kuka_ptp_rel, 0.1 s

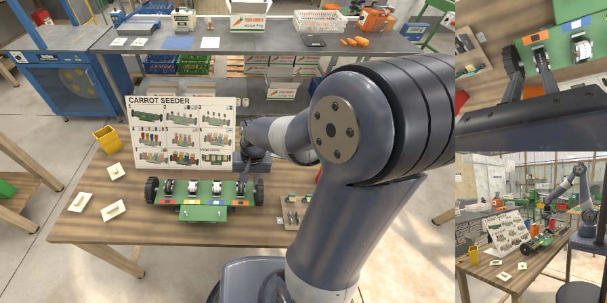R joints -17 21 109 0 50 16, 387 99 140, 0 0 -100, -1 100 0, 35. Torso joints 534. Base. Camera 18 156 716, 65 2 -76, 4 -100 0

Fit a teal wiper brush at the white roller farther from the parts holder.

PTP_REL {A1 3.73, A2 -0.53, A3 0.88, A4 0.04, A5 -0.37, A6 -3.76}
